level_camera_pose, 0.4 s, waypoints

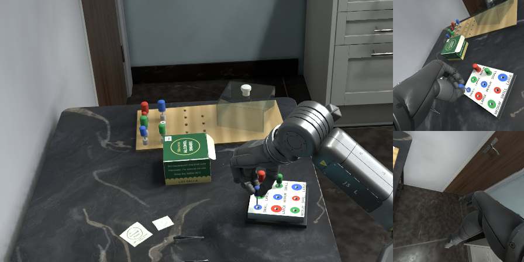R 252 559 1540, 0 100 0, -88 0 47, 96, tips 15 -12 123, 21 106 124, 4 106 125, -13 107 122, -28 104 102. L 78 720 900, -3 100 4, 69 5 -72, 3, tips 15 -37 124, 23 -57 126, 6 -54 125, -10 -43 56, -22 -42 51. Camera 796, -3 55 84, 100 5 0
R563640635500600500412500547096t500500500i500500500m500500500r500500500l500500500 L519680475497600504569505428003t500500500i500500500m500500500r500500500l500500500

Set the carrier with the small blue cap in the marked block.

L519682475497600504569505428000t501493498i499505499m500502499l501501501
